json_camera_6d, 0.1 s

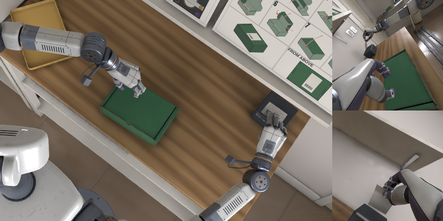R 352 23 1473, 28 -66 70, 22 -67 -71, 0, tips 15 43 124, 23 55 125, 6 53 125, -10 43 56, -22 42 51. L -126 -69 1488, 2 38 93, -92 -35 16, 36, tips 15 -21 124, 23 -72 125, 6 -73 126, -10 -40 66, -21 -39 60. Base. Camera 2385, 7 -34 -94
{"right": {"position": [0.352, 0.023, 1.473], "rotation": [-0.936, -0.349, 0.044, 0.215, -0.667, -0.714], "gripper": 0.000, "thumb": [0.015, 0.043, 0.124], "index": [0.023, 0.055, 0.125], "middle": [0.006, 0.053, 0.125], "ring": [-0.010, 0.043, 0.056], "little": [-0.022, 0.042, 0.051]}, "left": {"position": [-0.126, -0.069, 1.488], "rotation": [-0.385, 0.857, -0.342, -0.923, -0.350, 0.160], "gripper": 0.036, "thumb": [0.015, -0.021, 0.124], "index": [0.023, -0.072, 0.125], "middle": [0.006, -0.073, 0.126], "ring": [-0.010, -0.040, 0.066], "little": [-0.021, -0.039, 0.060]}, "base": [0.000, 0.000, 0.000]}

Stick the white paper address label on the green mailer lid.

{"right": {"position": [0.315, 0.030, 1.452], "rotation": [-0.935, -0.354, 0.026, 0.215, -0.623, -0.752], "gripper": 0.000, "thumb": [0.016, 0.053, 0.121], "index": [0.023, 0.050, 0.123], "middle": [0.006, 0.047, 0.123], "ring": [-0.011, 0.043, 0.056], "little": [-0.022, 0.042, 0.051]}, "left": {"position": [-0.126, -0.069, 1.488], "rotation": [-0.385, 0.858, -0.341, -0.923, -0.350, 0.160], "gripper": 0.036, "thumb": [0.015, -0.021, 0.124], "index": [0.023, -0.073, 0.125], "middle": [0.006, -0.073, 0.126], "ring": [-0.010, -0.040, 0.066], "little": [-0.021, -0.039, 0.060]}, "base": [0.000, 0.000, 0.000]}
